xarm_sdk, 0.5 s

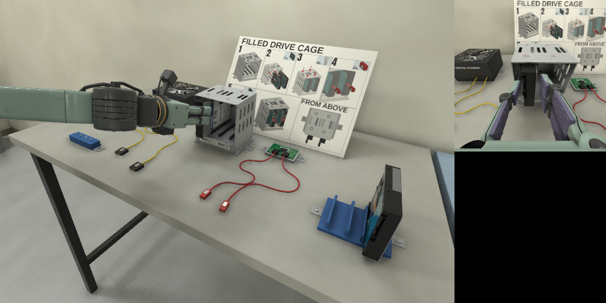R 846 -202 116, 91 -23 -34, -25 -97 0, 35. Base. Camera 282 -429 368, 83 21 -51, 27 -96 4
arm.set_servo_cartesian([845.6, -201.5, 116.5, 179.4, -69.9, -13.8])
arm.set_gripper_position(251)
base.move(0.0, 0.0, 0.0)

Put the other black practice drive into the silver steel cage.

arm.set_servo_cartesian([768.3, -278.4, 121.3, 179.5, -69.8, -13.9])
base.move(-0.1, 0.0, 0.0)
